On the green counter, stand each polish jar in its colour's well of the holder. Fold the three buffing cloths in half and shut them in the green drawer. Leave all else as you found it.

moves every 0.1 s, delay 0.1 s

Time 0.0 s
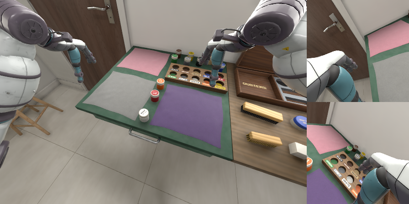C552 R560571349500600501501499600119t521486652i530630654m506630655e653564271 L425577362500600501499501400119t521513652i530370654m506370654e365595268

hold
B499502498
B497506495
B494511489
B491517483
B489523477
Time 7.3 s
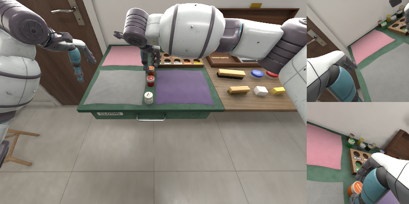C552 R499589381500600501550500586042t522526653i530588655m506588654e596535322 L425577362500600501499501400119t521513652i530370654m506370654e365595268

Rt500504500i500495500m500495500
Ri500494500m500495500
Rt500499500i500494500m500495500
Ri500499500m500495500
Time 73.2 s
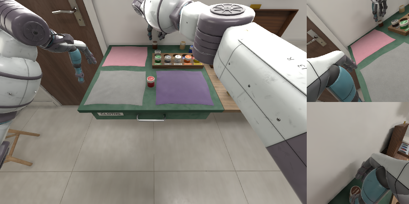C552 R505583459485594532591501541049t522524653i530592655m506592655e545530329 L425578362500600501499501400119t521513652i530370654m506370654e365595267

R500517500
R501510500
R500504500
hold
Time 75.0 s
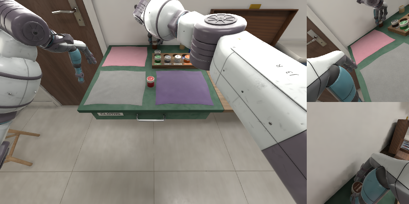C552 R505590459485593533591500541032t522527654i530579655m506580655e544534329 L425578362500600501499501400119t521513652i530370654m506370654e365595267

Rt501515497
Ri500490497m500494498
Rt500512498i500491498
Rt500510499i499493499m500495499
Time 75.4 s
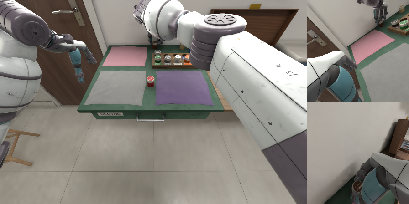C552 R505591459485593533591500541030t522530653i530579654m506580654e544534329 L425578362500600501499501400119t521513652i530370654m506370654e365595267

Rt500510498
Rm501496499
R500499500
R500494500
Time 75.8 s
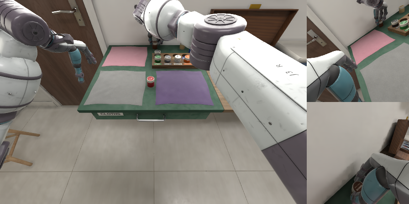C552 R505590460485593533591500541030t522529653i530579655m505580655e544534329 L425578362500600501499501400119t521513652i530370654m506370654e365595267

R500487500
R500478500
R501472499
R504467493500497500500
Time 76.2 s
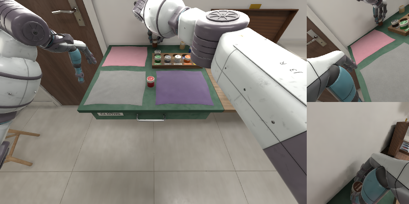C552 R505586459485593533591500541030t522529653i529579655m506580655e545532329 L425578362500600501499501400119t521513652i530370654m506370654e365595267

R508466486500495500500t501512498i500492498
R515477476500493500500t501514497i500492497m500495498
R519489467499492501500t501515497i500491497
R522499462499491501500
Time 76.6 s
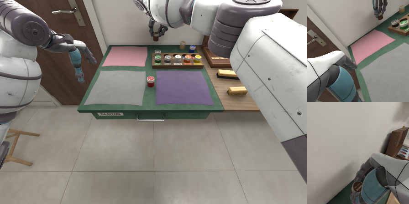C552 R508574454484593533589499546030t522529653i530579655m506580655e559524329 L425578362500600501498501400119t521513652i530370654m506370654e365595267

R522500461499491501500
R521500460499491500500
R521500460498491500500
R521502461498492501500
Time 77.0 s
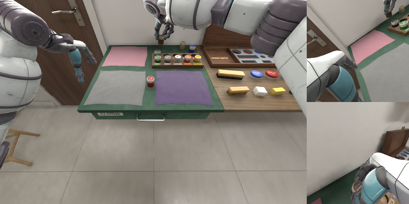C552 R516573439480593531583499556030t522529653i530579654m506580654e586522325 L425578362500600501498501400119t521513652i530370654m506370654e365595267

R520506463498493501500
R515515473
R509523484499497500500
R503525493
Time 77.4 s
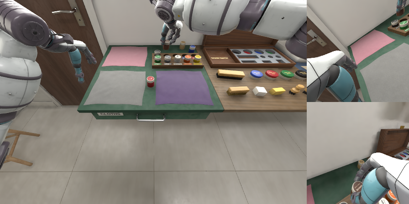C552 R523575425477593529577500563030t522529653i530579654m506580654e604522319 L425578362500600501498501400119t521513652i530370654m506370654e365595267

R501519498
R500509500499500500500
hold
hold
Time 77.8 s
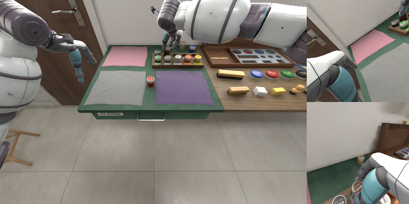C552 R524583423477593528577500564030t522529653i530579654m506580654e606525318 L425578362500600501499501400119t521513652i530370654m506370654e365595267

hold
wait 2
R500501499
R500503499
R500505499
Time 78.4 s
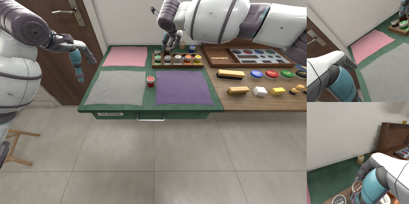C552 R524583423477593527577500564030t522529653i530579654m506580654e606526318 L425578362500600501499501400119t521513652i530370654m506370654e365595267

R500505500
R500505500
R500505500
R500506500
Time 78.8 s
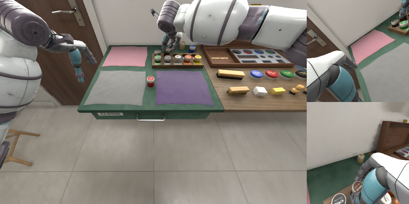C552 R524585423477593527577500564030t522529653i530579654m506580654e606527318 L425578362500600501499501400119t521513652i530370654m506370654e365595267

R500505500
R500505500
R500505500
R500506500
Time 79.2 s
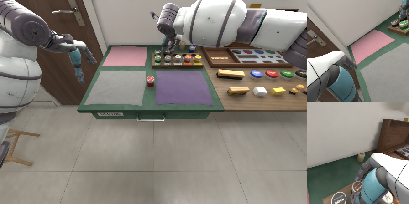C552 R524587423477593527577500564030t522529653i530579654m506580654e606528318 L425578362500600501499501400119t521513652i530370654m506370654e365595267

R500504500
hold
hold
R500502500t500508499i500496499m500498499
Rt499500500i500499500m500499500
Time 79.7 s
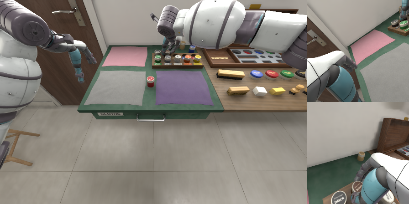C552 R524589423477593527577500564030t522529653i530579654m506579654e606528318 L425578362500600501499501400119t521513652i530370654m506370654e365595267

Rt500499500i500501500m500501500
hold
Rt500499500i500501500m500501500
Ri500501500m500502500
Rt500495500i500506500m500506500
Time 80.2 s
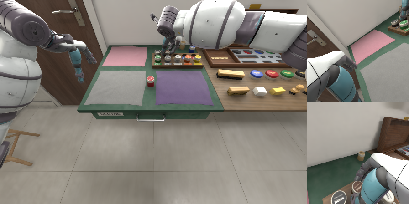C552 R524589423477593527577500564034t522527653i530580655m506581654e606529318 L425578362500600501499501400119t521513652i530370654m506370654e365595267

Ri500510500m500509500
Rt500497500i500508500m500507500
Rt500501500
Rt500503500
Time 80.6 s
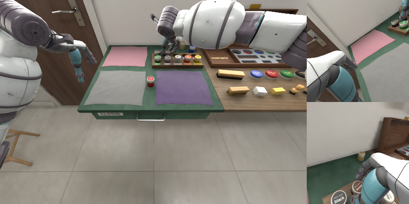C552 R524589423477593527577500564046t522524653i530589655m506589654e606529318 L425578362500600501499501400119t521513652i530370654m506370654e365595267

Rt500504500
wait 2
R500494500
R501486500
R502476502
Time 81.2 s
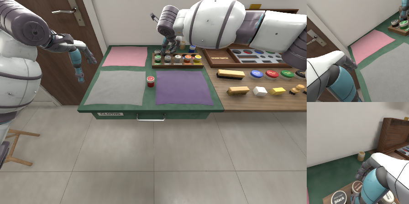C552 R524588423477593527577500564043t522527653i530590655m506590654e606528318 L425578362500600501499501400119t521513652i530370654m506370654e365595267

R505471505t500498500i500501500m500502500
R514476516500503500500t500497500i500503500m500503500
R524486527499506499500
R529495535498509499500
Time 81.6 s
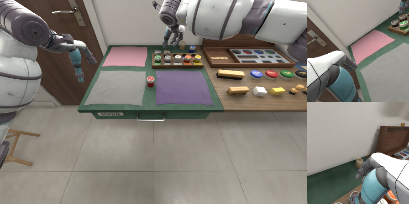C552 R528578427478593528578500562046t522525653i530591655m506592654e606524318 L425578362500600501499501400119t521513652i530370654m506370654e365595268

R530497536498510499500t500499500
R531499536498512499500
R532498536499512498500
R531498536499512498500
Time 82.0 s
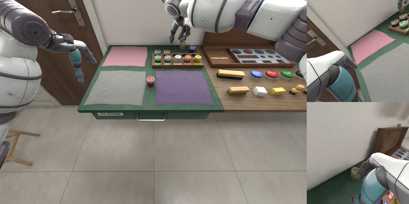C552 R541577442482595527586502550049t522524653i530592655m506592654e599524321 L425578362500600501499501400119t521513652i530370654m506370654e365595267

R530500536499511498500
R529506534499508498500
R526515530500506498500
R518525520
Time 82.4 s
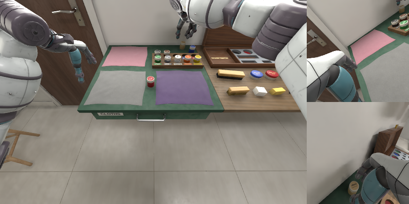C552 R553578455487596526592501539049t522524653i530592655m506592654e586525325 L425578362500600501499501400119t521513652i530370654m506370654e365595267

R508530510
R502527503
R500521500
R500511500
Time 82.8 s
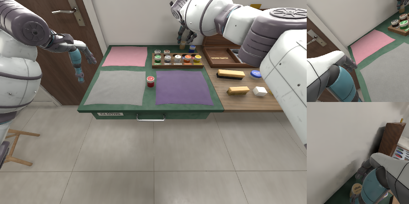C552 R556589459489596527593500537049t522524653i530592655m506593654e580531327 L425578362500600501499501400119t521513652i530370654m506370654e365595267

hold
R500500500
Rt500503500i500498500m500498500
Rt500506500i500495500m500495500
hold
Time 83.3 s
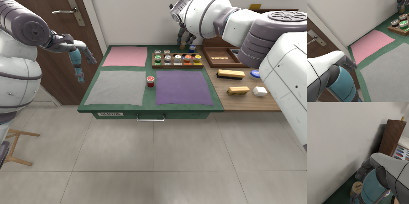C552 R556590459489596527593500537047t522525653i530592655m506592654e581532327 L425578362500600501499501400119t521513652i530370654m506370654e365595267

Rt500505500i500495500m500495500
Rt500499500i500495500m500495500
Ri500495500m500495500
Ri500495500m500495500
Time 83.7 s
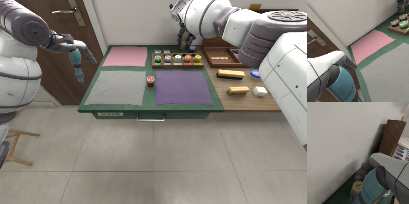C552 R556590459489596527593500537037t522528654i530585655m506585654e581532327 L425578362500600501499501400119t521513652i530370654m506370654e365595267

Ri500495500m500495500
Ri500495500m500495500
Ri500495500m500495500
Ri500495500m500500499
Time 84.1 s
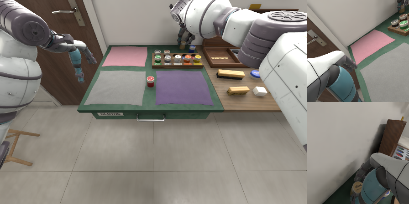C552 R556590459489596527593500537033t522526654i530579655m506580655e581532327 L425578362500600501499501400119t521513652i530370654m506370654e365595267

Rt500503500i500499500m500499500
Rt500509499i500497499m500498499
Rt501514498i499494498m500496499
hold
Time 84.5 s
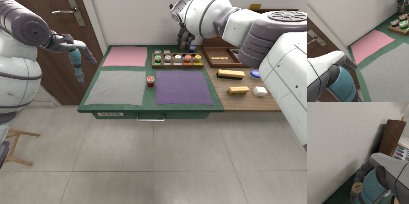C552 R556590459489596527593500537031t522527654i530578655m506579655e581532327 L425578362500600501499501400119t521513652i530370654m506370654e365595267

Rt500513498i499492498m500495499
Ri500492498
hold
Rm501495498
hold
R500497500
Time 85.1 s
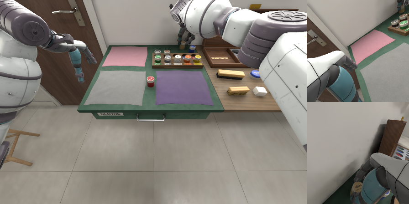C552 R556590459489596527593500537030t522528654i530577655m506579655e581532327 L425578362500600501499501400119t521513652i530370654m506370654e365595267

R500491500
R500480500
R500471499500499500500
R497466493500497500500t500513497
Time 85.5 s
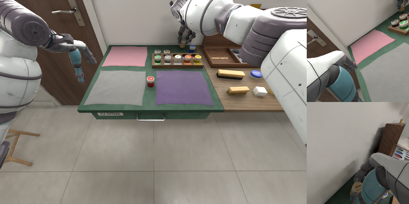C552 R556586459489596527593500537030t522528654i530577655m506579655e581530327 L425578362500600501499501400119t521513652i530370654m506370654e365595267

R492470482500494500500t501515497i499492497m500494498
R486479471500492500500t501516496i499491497
R484490463500491500500t501517496i500490497
R482498459499491501500
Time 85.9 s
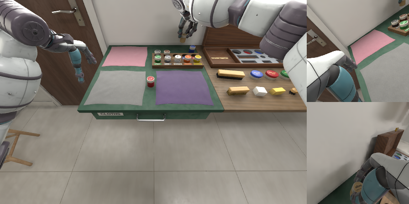C552 R552575451487595527589499545029t522528654i530577655m506579655e590524324 L425578362500600501499501400119t521513652i530370654m506370654e365595267

R481500458499490501500i500490497
R480500458499490501500
R480501458499491500500
R482506462498492500500
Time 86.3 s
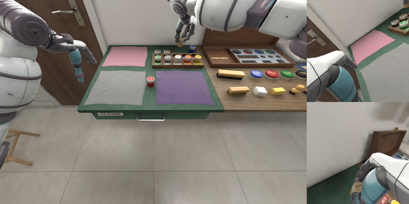C552 R545575434484595526583499556029t522529653i530577655m505579655e606522318 L425578362500600501499501400119t521513652i530370654m506370654e365595267

R485514470498494500500
R491520481
R495521491499499501500
R499515498
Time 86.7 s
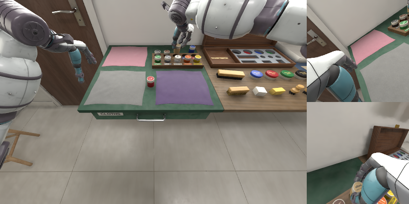C552 R540580424483596524579499561029t522529653i530577655m505579655e612523315 L425578362500600501499501400119t521513652i530370654m506370654e365595267

R500507500
hold
hold
hold
hold
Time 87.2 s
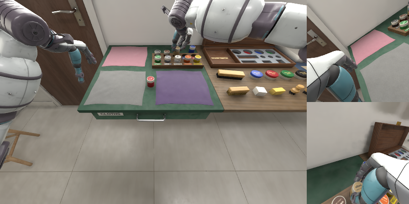C552 R539583424482596523579500561029t522529653i530577655m505579655e613525315 L425578362500600501499501400119t521513652i530370654m506370654e365595267

R500501500
R501502500
R501504499t500516497m501493497
R501505500
R500506500
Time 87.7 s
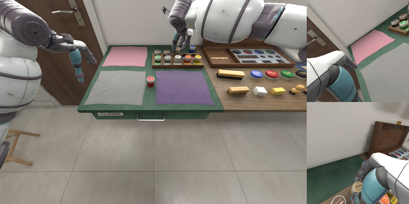C552 R540584423482596523579500561029t522529653i530577655m506579655e613526315 L425578362500600501499501400119t521513652i530370654m506370654e365595267

R500505500
R500505499
R500505500
R500506500
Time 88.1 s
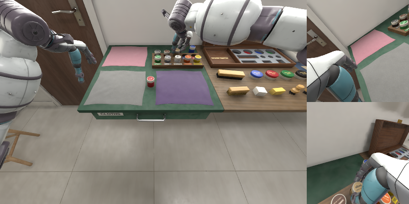C552 R540586423482596523579500561029t522528654i530577655m506579655e613527315 L425578362500600501499501400119t521513652i530370654m506370654e365595267

R500505500
R500505500
R500505500
hold
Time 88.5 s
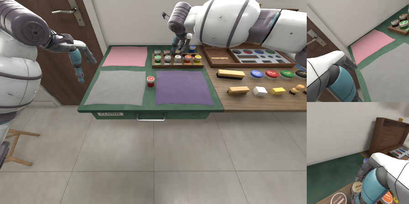C552 R540588423482596523579500561029t522528654i530577655m506578654e613528315 L425578362500600501499501400119t521513652i530370654m506370654e365595267

hold
R500500500
hold
hold
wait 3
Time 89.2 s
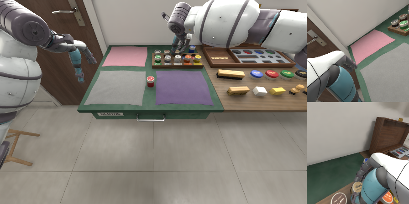C552 R540588424482596523579500561029t522528654i530577655m506578654e613528315 L425578362500600501499501400119t521513652i530370654m506370654e365595267

Rt501510498i500495498m500496498
Rt500502500i500499500m500499500
Rt500499500i500501500m500501500
hold
Rt500499500i500501500m500501500
Ri500501500m500501500
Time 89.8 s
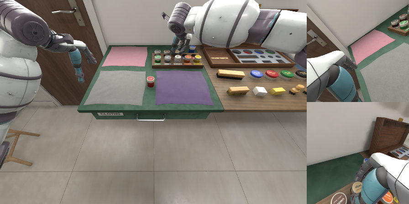C552 R540588423482596523579500561033t522526654i531579655m506580655e613528315 L425578362500600501499501400119t521513652i530370654m506370654e365595267

Rt500496500i500504500m500504500
Rt500494500i499511500m500511500
Rt500496500m500509500
Rt500500499m500505500
Rt500503500i500502500
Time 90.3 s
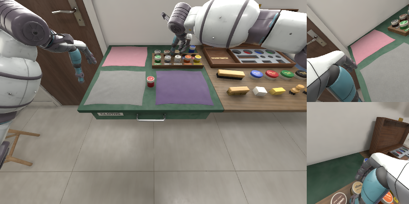C552 R540588423482596523579500561047t522521654i530589655m506590655e613528315 L425578362500600501499501400119t521513652i530370654m506370654e365595267

Rt500504500
Rt500504500
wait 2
R500494500
R500487500
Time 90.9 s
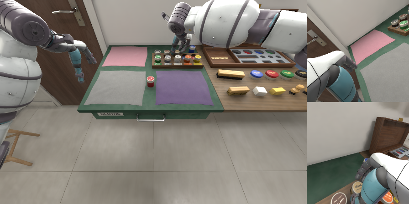C552 R540588423482596523579500561043t522526653i530590655m506589655e613528315 L425578362500600501499501400119t521513652i530370654m506370654e365595267

R503477502
R508473505499499499500t499499500i500501500m500502500
R518478513497496497500t499497500i500503500m500503500
R527488521494493494500
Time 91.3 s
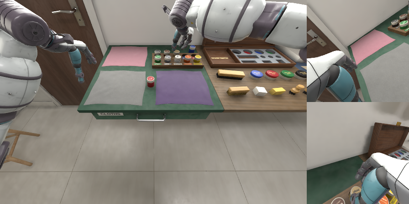C552 R541581424482596523579500561043t522526653i530590655m506589655e613525315 L425578362500600501499501400119t521513652i530370654m506370654e365595267

R534496526492491492500t500498500
R534498527491490492500
R535498526492490492500
R534498525493490492500
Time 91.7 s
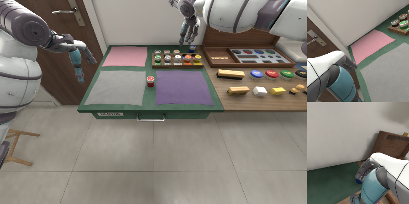C552 R553578433489599511571500570048t521524653i530592655m506592655e611522315 L425578362500600501499501400119t521513652i530370654m506370654e365595267

R532505524494492492500
R529513522495494494500
R519524515497496496500
R510529507
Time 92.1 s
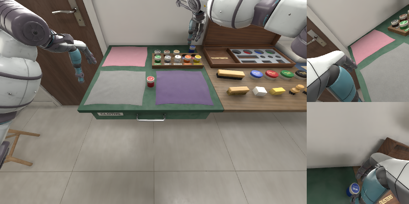C552 R566579442498600500563501578048t521524653i530592655m506592655e605522318 L425578362500600501499501400119t521513652i530370654m506370654e365595268

R503528502
R501519500
R500510499
hold
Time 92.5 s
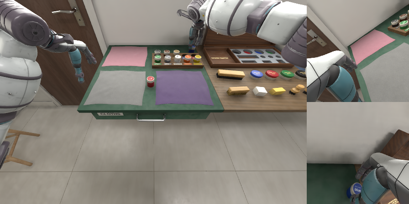C552 R569589444500600499561500579048t521524653i530592655m506592655e605527319 L425578362500600501499501400119t521513652i530370654m506370654e365595267

R500500500
hold
Rt500504500i500495500m500496500
Rt500506500i500494500m500495500
Ri500494500m500495500
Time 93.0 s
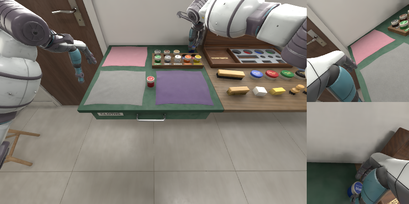C552 R569590444500600500562500579047t521524653i530592655m506592655e605527319 L425578362500600501499501400119t521513652i530370654m506370654e365595267

Rt500500499i500494500m500495500
Rt500498500i500494500m500495500
Rt500498500i500494500m500495500
Ri500494500m500495500
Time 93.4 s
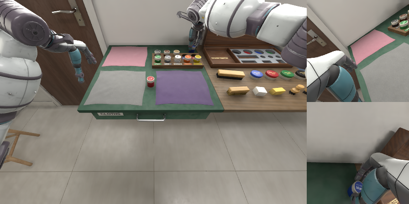C552 R569590444500600500562500579037t521527653i530584655m506585655e605527319 L425578362500600501499501400119t521513652i530370654m506370654e365595267

Ri500494500m500495500
Ri500494500m500495500
Ri500499500m500495500
Ri500500499m500495500
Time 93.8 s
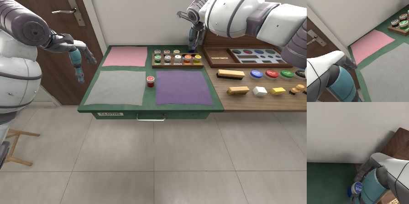C552 R569590444500600500562500579033t521526653i530578655m506579655e605527319 L425578362500600501499501400119t521513652i530370654m506370654e365595267

Rt500505500i500496499m500499500
Rt501510499i500492498m500499499
Rt501514498i500490498m500498498
Rm500496498
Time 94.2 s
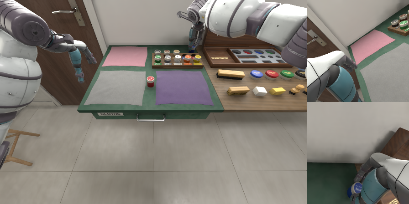C552 R569590444500600500562500579031t521526654i530576655m506578655e605527319 L425578362500600501499501400119t521513652i530370654m506370654e365595267

Ri499490497m500495498
Rt501513497
hold
Rt501514497
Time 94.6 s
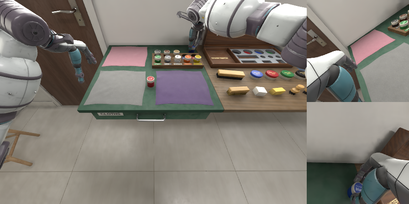C552 R569590444500600500562500579029t521527654i530576655m506577654e605527319 L425578362500600501499501400119t521513652i530370654m506370654e365595267

R500499500i500490497
R500493500
R499485500t501515497
R498473499i499489497
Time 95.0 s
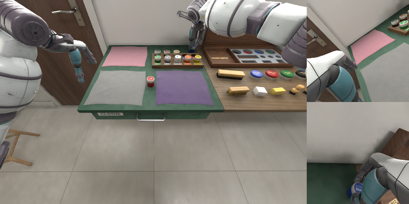C552 R569589444500600500562500579029t521527653i530576655m505577654e605527319 L425578362500600501499501400119t521513652i530370654m506370654e365595267

R496467495
R489472485t502517497i499488496m501495498
R481483475
R475494468
